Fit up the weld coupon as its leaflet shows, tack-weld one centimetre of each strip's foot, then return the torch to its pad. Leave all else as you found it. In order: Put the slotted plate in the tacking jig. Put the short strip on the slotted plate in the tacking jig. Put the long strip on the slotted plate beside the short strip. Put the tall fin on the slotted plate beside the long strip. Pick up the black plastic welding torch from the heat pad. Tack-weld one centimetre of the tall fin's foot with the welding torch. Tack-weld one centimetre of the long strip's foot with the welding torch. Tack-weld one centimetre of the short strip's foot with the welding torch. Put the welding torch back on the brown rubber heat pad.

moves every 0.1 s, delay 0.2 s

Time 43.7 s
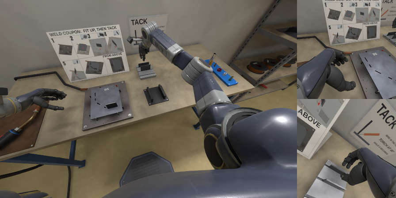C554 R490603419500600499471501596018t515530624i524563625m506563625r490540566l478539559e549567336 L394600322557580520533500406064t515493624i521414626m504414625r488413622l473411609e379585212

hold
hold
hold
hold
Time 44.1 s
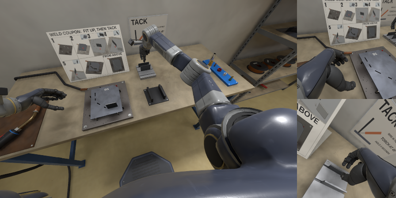C554 R491606420500600500471500596018t515530624i524563625m506563625r490540566l478539559e548568335 L394600322557580520533500406064t515493624i521414626m504414625r488413622l473411609e379585212

R501507499
R501514499
R501517500
R501515500
R501513499
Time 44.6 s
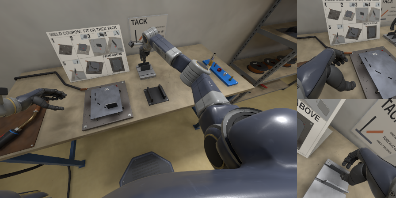C554 R491610420500600500471500596018t515530624i524563625m506563625r490540566l478539559e548570335 L394600322557580520533500406064t515493624i521414626m504414625r488413622l473411609e379585212

R501510499
R501506498
hold
hold
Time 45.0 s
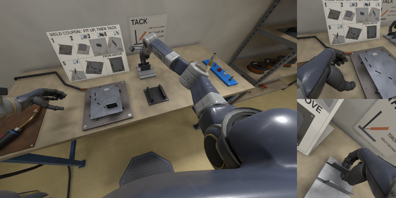C554 R491616420500600500471500596018t515530624i524563625m506563625r490540566l478539559e548573335 L394600322557580520533500406064t515493624i521414626m504414625r488413622l473411609e379585212

hold
Rt500505500i500495500m500496500
hold
Rt500505500i500494500m500496500
Rt500504500i500494500m500496500
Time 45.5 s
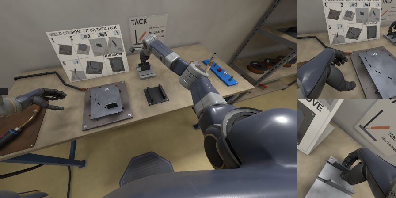C554 R491616420500600500471500596014t515532624i524561626m506561625r490540566l478539559e548573334 L394600322557580520533500406064t515493624i521414626m504414625r488413622l473411609e379585212

Rt500504500i500494500m500496500
Rt500504500i499494500m500496500
Rt500504500m500496500
Rt500499500i499499499m500496500
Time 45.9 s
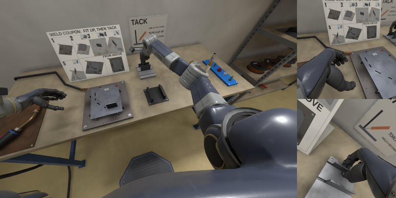C554 R491616420500600500471500596003t515537625i524555626m506556625r490540566l478539559e548573334 L394600322557580520533500406064t515493624i521414626m504414625r488413622l473411609e379585212

R501500499m500495500
Rt501508498i499494498m500499499
Rt501515495i499492498m500498498r500500497l501501498
Rt502520493i498490497m499496496l501501497
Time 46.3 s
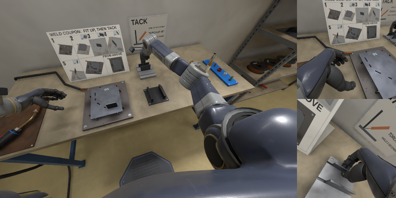C554 R491616420500600500471500596002t515536625i524553625m506553626r490540566l478539559e548573334 L394600322557580520533500406064t515493624i521414626m504414625r488413622l473411609e379585212

Rt501517494m499494497r500500497
Rr500500497l501501498
Ri497490496m500494497r500500497l501501498
Rl500500498
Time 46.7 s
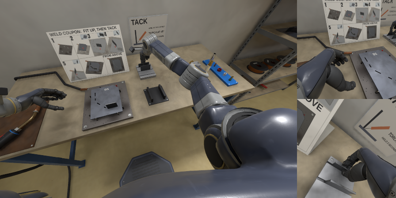C554 R491616420500600500472500596000t515539624i524553626m506554625r490540563l479540556e548573334 L394600322557580520533500406064t515493624i521414626m504414625r488413622l473411609e379585212

R501495499r500500497l500500498
R501486499
R501476499r500501497l500501498
R501470498
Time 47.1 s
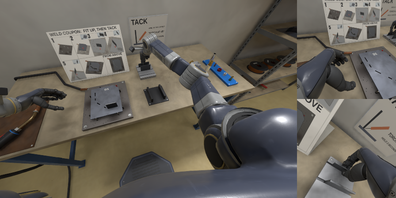C555 R491615420500600500472500596000t515539624i524553626m506553625r490540559l479540554e548573334 L394600322557580520533500406064t515493624i521414626m504414625r488413622l473411609e379585212

R501470499e498481503
R501476499r499501499l500501499e498484502
R502485499
R501493499
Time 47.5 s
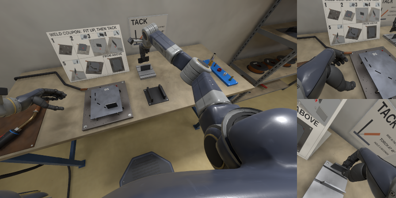C554 R490603420500600500471500596000t515539624i524552626m506554625r490541557l479541552e548567336 L394600322557580520533500406064t515493624i521414626m504414625r488413622l473411609e379585212

Rr500501499
hold
hold
R496499491500502500500
R491498482500505500500
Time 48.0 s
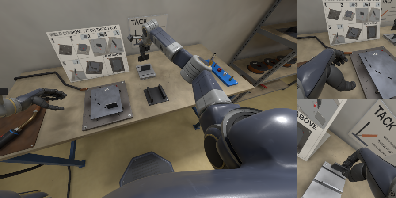C555 R491601420500600500471500596000t515539624i524552626m506554625r490542556l478542551e548565336 L394600322557580520533500406064t515493624i521414626m504414625r488413622l473411609e379585212

R485497473500508500500
R481496466500510500500
R477496461500512500500
R476496459500513501500
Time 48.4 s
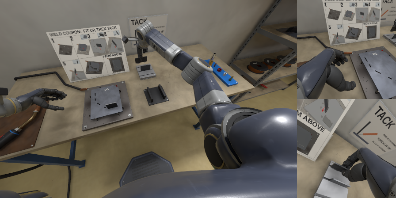C555 R485600411500600500480500598000t515539624i524552626m506554625r490543556l478542551e549567336 L394600322557580520533500406064t515493624i521414626m504414625r488413622l473411609e379585212

R475496458500513501500e485497501
R475497458499512500500
R475496458499512500500
R474496458500513500500
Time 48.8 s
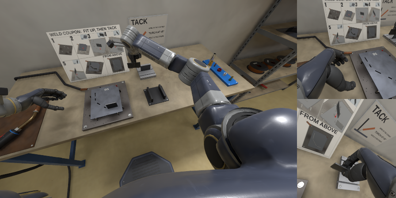C554 R474599394499600501500499600000t515539624i524552626m506554625r490543556l478542551e546567336 L394600322557580520533500406064t515493624i521414626m504414625r488413622l473411609e379585212

R475496458500513500500
R475496458499513500500e467495495
R475496458499513500500t503516494i498491497m499493497
R475495458500512500500
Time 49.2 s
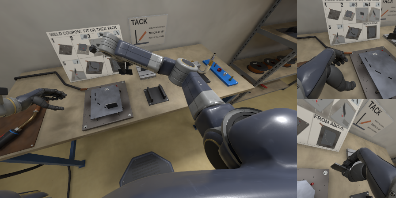C554 R463598376499600501519499598000t515539624i524552626m506554625r490543556l478542551e535567335 L394600322557580520533500406064t515493624i521414626m504414625r488413622l473411609e379585212

R476496458500512500500
R476496459500513500500e461494485
R475496459500513500500e465478485
R477496460500512500500e469464486
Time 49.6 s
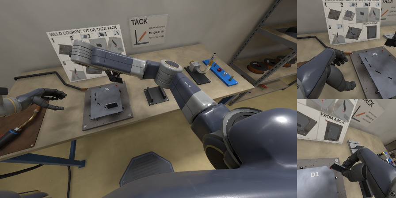C554 R451596357499600501538499593000t515539624i524552626m505554625r490543556l478542551e519566331 L394600322557580520533500406064t515493624i521414626m504414625r488413622l473411609e379585213

R481499466500509500500e475469486 Le499500501
R485503473499507501500e479483486
R488506479499504501500e483494488
R491509483500502500500e487500490
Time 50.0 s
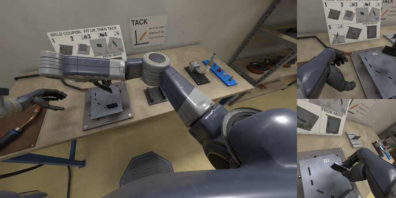C554 R441596342499600502552499585000t515539624i524552626m505554625r490543556l478542551e506555325 L394600322557580520533500406064t515493624i521414626m504414625r488413622l473411609e379585213

R493512485500501500500e490502492
R493513486e490498492
R493514487e491497492
R494513487e490499492
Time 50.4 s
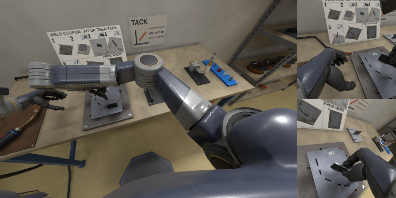C554 R437601334499600502555499583000t515539624i524552626m505554625r490543556l478542551e500554320 L394600322557580520533500406064t515493624i521414626m504414625r488413622l473411609e379585213

R495512488e492502493
R496510490e493505494
R498505494e496502496
hold
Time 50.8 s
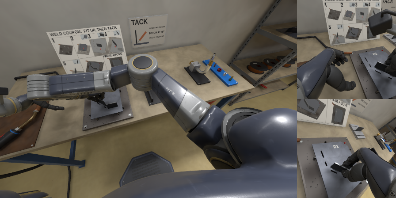C554 R433607329499600502555499583000t515539624i524552626m505554625r490543556l478542551e496553317 L394600322557580520533500406064t515493624i521414626m504414625r488413622l473411609e379585213

hold
hold
hold
R503500499502500500500
R504502498504500499500
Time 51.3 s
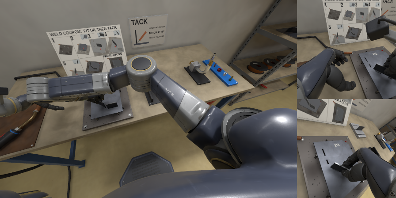C554 R433608328499600502555499584000t515539624i524552626m505554625r490543556l478542551e495553316 L394600322557580520533500406064t515493624i521414626m504414625r488413622l473411609e379585213

R504501498503500499500
hold
R501499500
hold
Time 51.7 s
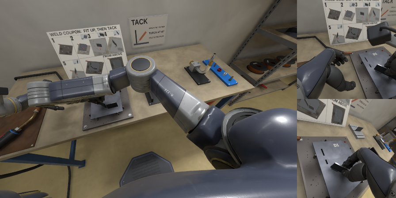C554 R434609328500600505555496583000t515539624i524552626m505554625r490543556l478542551e495554316 L394600322557580520533500406064t515493624i521414626m504414625r488413622l473411609e379585213

hold
R501500499
R501500499501500500500
R501500499
R502500499
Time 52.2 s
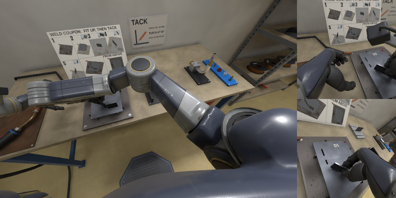C554 R434609328500600505555496583000t515539624i524552626m505554625r490543556l478542551e495554316 L394600322557580520533500406064t515493624i521414626m504414625r488413622l473411609e379585213

R502501500
R502502500
R501502499
R501503499
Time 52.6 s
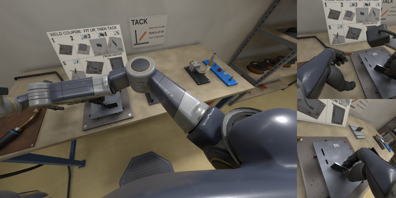C554 R434609328500600506555495583000t515539624i524552626m505554625r490543556l478542551e495554316 L394600322557580520533500406064t515493624i521414626m504414625r488413622l473411609e379585213

R501503499
R502502500
R501502500
hold
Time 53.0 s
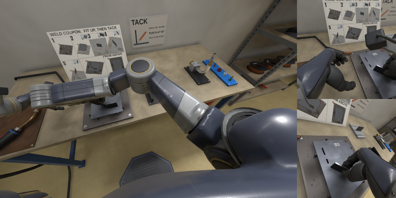C554 R433611328500600506555495583000t515539624i524552626m505554625r490543556l478542551e495555316 L394600322557580520533500406064t515493624i521414626m504414625r488413622l473411609e379585213

R501499500
hold
hold
hold
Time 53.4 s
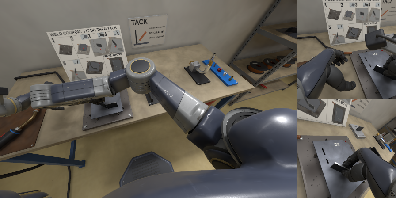C554 R433611329500600506555495583000t515539624i524552626m505554625r490543556l478542551e495555316 L394600322557580520533500406064t515493624i521414626m504414625r488413622l473411609e379585213

hold
Rt502516494m500492496
R501500499t502512496i498493497m500494497
Rt501504499i499498499m500498499
Rt500499500i500501500m500501500
Rt500498500i500502500m500502500
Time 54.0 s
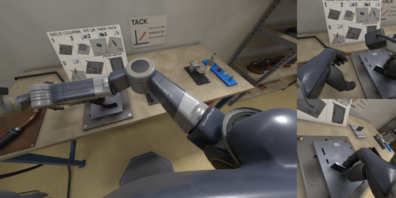C554 R433611329500600506555495583000t514539624i524552626m506554625r490543556l478542551e495555316 L394600322557580520533500406064t515493624i521414626m504414625r488413622l473411609e379585213

Rt500497500i500503500m500504500
Rt500496500i500504500m499504500
Rt501492500i500511500m500508500r500500503l501498502
Rt501494499i500509499r500499504l500499503
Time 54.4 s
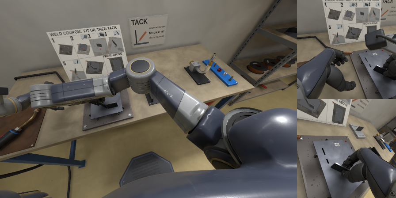C554 R433611328500600506555495583004t514536625i524554626m506556625r490543556l478542551e495555316 L394600322557580520533500406064t515493624i521414626m504414625r488413622l473411609e379585213

Ri500506499m501504500r500498507l501498506
Rt500499500r500499504l500499505
Rr500501503l500500503
Rr500500502l500500502
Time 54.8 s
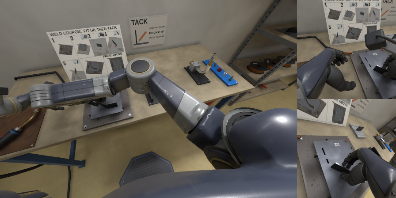C554 R433611328500600506555495583019t515530624i524564625m506564625r490541560l478540555e495555316 L394600322557580520533500406064t515493624i521414626m504414625r488413622l473411609e379585213

Rr500500502
hold
R502497499r500499501l500500501
R502489499r500499501
R502480501e499486499
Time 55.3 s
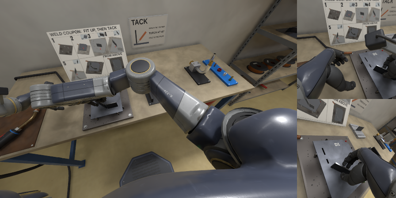C554 R433611328500600506555495583020t515529624i524564625m506564625r490541565l478539559e495555316 L394600322557580520533500406064t515493624i521414626m504414625r488413622l473411609e379585213

R505476505500498500500r500500501e505475502
R511477512500496500500e512471507
R520485523499493500500e525478517
R528494533499489500500e535486524
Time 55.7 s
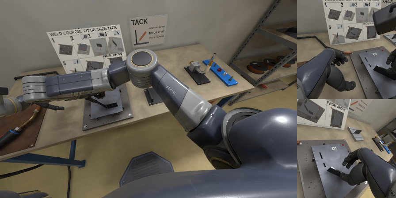C554 R435602330500600506553495585020t515529624i524564625m506564625r490540566l478539559e496549317 L394600322557580520533500406064t515493624i521414626m504414625r488413622l473411609e379585213

R532498538499488500500
R532498539499488500500
R531498538499488499500
R531498538499488499500e542493514
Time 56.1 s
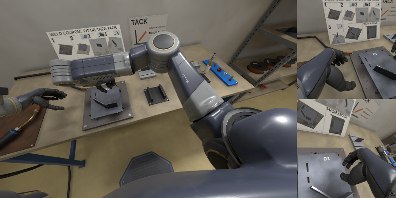C554 R446600345499600505539496592019t515529624i524564625m506564625r490540566l478540559e511541326 L394600322557580520533500406064t515493624i521414626m504414625r488413622l473411609e379585213

R531498538500487500500e544499513
R531498539500487500500
R531499539499488500500
R531498539499488500500
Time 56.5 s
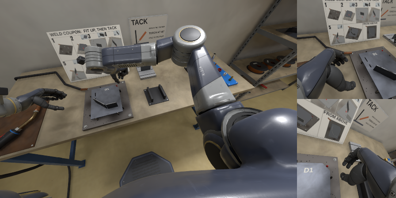C554 R460600362500600504520497598019t515529624i524564625m506564625r490540566l478540559e531540333 L394600322557580520533500406064t515493624i521414626m504414625r488413622l473411609e379585213

R531498538500488500500e537501501
R531498538500488500500e534501499
R532498538499488500500e531506499
R532498538499488500500e529508498
